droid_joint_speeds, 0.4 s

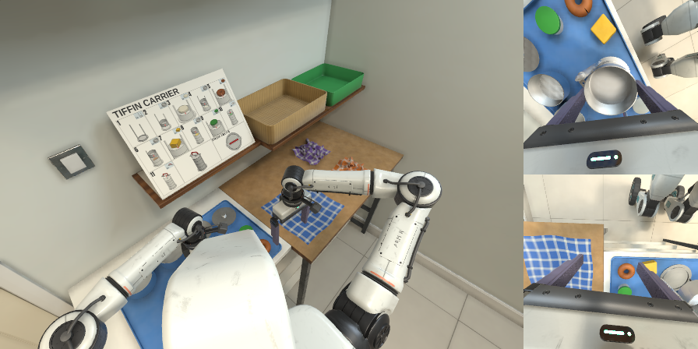R joints -20 118 23 115 -66 79 -147, 379 -363 157, 0 0 -100, 0 100 0, 128. L joints 105 -2 -100 70 -72 86 -36, 468 -65 127, 0 0 -100, -96 28 0, 112. Torso joints 281. Base. Camera 38 -4 900, 59 -43 -69, -62 -78 -5

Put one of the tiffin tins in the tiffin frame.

[0.00, 0.00, 0.00, 0.00, 0.00, 0.00, 0.00, 0.00, -0.12, 0.00, -0.08, 0.04, -0.09, -0.12, 0.03, 0.17, 0.000, 0.000, 0.000, 0.000]
